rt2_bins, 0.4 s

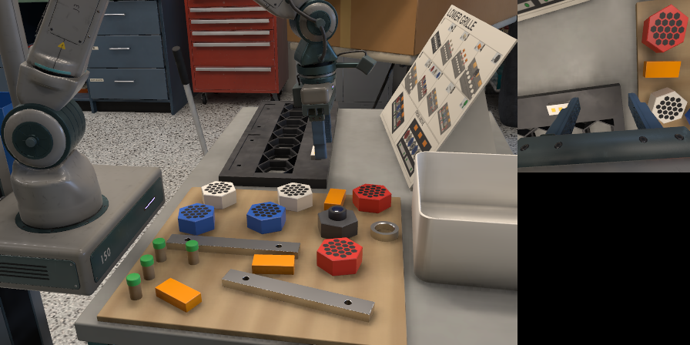R 526 146 907, 8 0 -100, -2 -100 -1, 70. Camera 624 -800 1276, -21 89 -41, 98 21 -5

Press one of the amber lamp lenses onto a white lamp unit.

0 148 62 122 128 141 117 94
